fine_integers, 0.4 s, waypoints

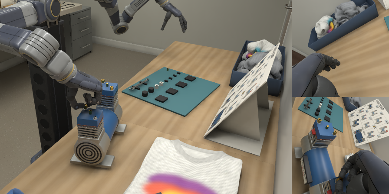R 429 -469 978, 0 0 -100, 50 86 0, 0, tips 18 35 106, 18 56 109, 7 44 70, -10 40 63, -22 39 56. L 374 447 975, 0 0 -100, -97 -26 0, 96, tips 15 12 123, 21 -106 124, 4 -106 125, -13 -107 122, -28 -104 102. Base. Camera 857 -1070 1425, -33 81 -49, 91 40 5
42939,-46919,97790,-8169,-30297,0,0,1833,3511,10627,1847,5576,10869,659,4378,7049,-969,4031,6316,-2180,3931,5648,37412,44668,97470,-24911,19120,-21,9600,1509,1202,12308,2107,-10567,12423,400,-10621,12530,-1251,-10689,12155,-2812,-10438,10221,0,0,0

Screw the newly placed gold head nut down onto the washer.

42883,-46914,97771,-8174,-30301,10,480,1638,3214,10553,2126,6094,10824,657,4377,6970,-974,4039,6244,-2160,3931,5649,37384,44674,97480,-24915,19122,-29,9600,1509,1202,12308,2107,-10566,12423,400,-10620,12530,-1251,-10689,12155,-2812,-10438,10221,0,23,-2
